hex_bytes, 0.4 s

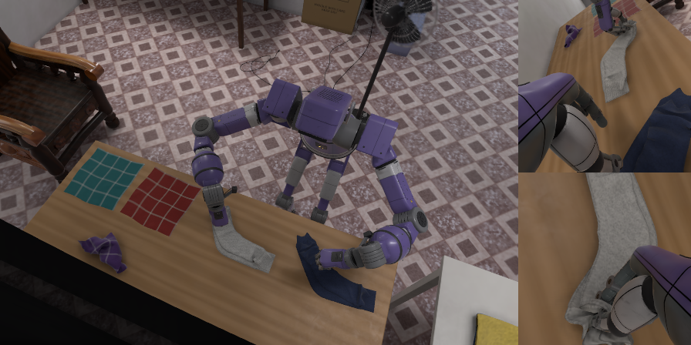R -140 1342 606, -12 84 53, 20 55 -81, 0, tips 15 35 125, 24 49 125, 8 51 125, -10 43 56. L 259 1222 361, 0 100 -1, 98 0 -18, 24, tips 15 -19 124, 15 -74 125, 7 -43 74, -10 -40 66. Base. Camera 2184, 1 86 52, 100 -1 0

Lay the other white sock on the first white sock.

8078837D7B2A7FC7F7FFF800800800800800800800800800800800800800800800800800800C02800800800800800800800800800800800800800800800
